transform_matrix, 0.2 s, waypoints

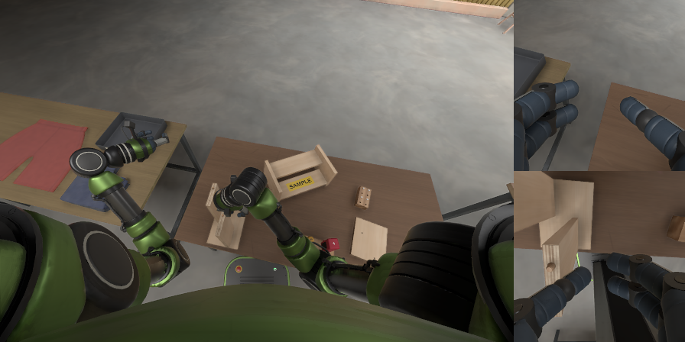R 303 86 367, 3 -7 -100, -3 -100 7, 13, tips 0 -16 145, 12 15 146, -12 14 146. L 549 379 481, 86 -1 -51, 0 -100 1, 36, tips 0 27 145, 12 -26 147, -12 -26 147. Base. Head 0 60. Camera 99 16 1013, 50 -1 -87, 0 -100 1
right matrix: 0.999 -0.033 0.032 0.303 -0.031 -0.997 -0.072 0.086 0.034 0.071 -0.997 0.367; gripper: 0.013; thumb: 0.000 -0.016 0.145; index: 0.012 0.015 0.146; middle: -0.012 0.014 0.146
left matrix: 0.512 -0.003 0.859 0.549 0.006 -1.000 -0.008 0.379 0.859 0.009 -0.512 0.481; gripper: 0.036; thumb: 0.000 0.027 0.145; index: 0.012 -0.026 0.147; middle: -0.012 -0.026 0.147
base: 0.000 0.000 0.000
head: 0.001 1.050

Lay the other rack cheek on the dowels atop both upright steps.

right matrix: 0.999 -0.036 0.034 0.304 -0.033 -0.997 -0.070 0.080 0.037 0.068 -0.997 0.367; gripper: 0.014; middle: -0.012 0.014 0.147
left matrix: 0.511 -0.002 0.860 0.550 -0.002 -1.000 -0.002 0.371 0.860 0.000 -0.511 0.483; thumb: 0.000 0.028 0.146
base: -0.003 -0.043 -0.053
head: -0.002 1.051
